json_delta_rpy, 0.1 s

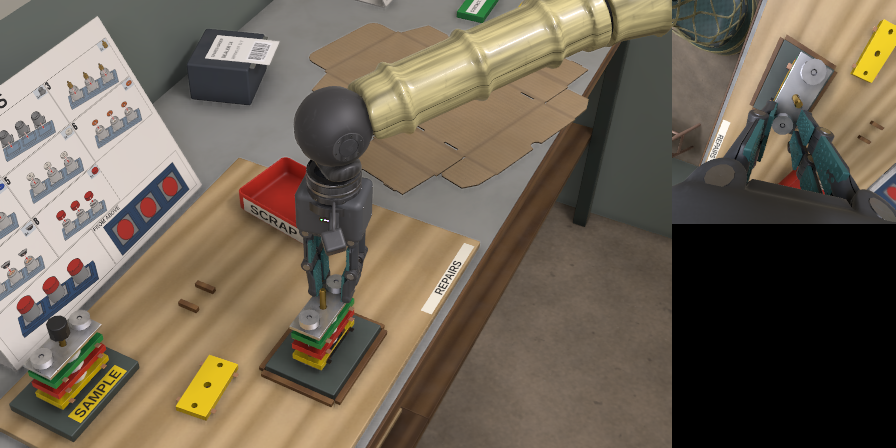R 670 24 920, 0 1 -100, 86 51 0, 29. Camera 46 577 1774, 55 -49 -68, -67 -74 -1

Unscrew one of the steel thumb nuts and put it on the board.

{"arm": {"position": {"x": 4.1, "y": -12.0, "z": 0.1}, "rotation": {"roll": 0.0, "pitch": 0.1, "yaw": -2.9}}}
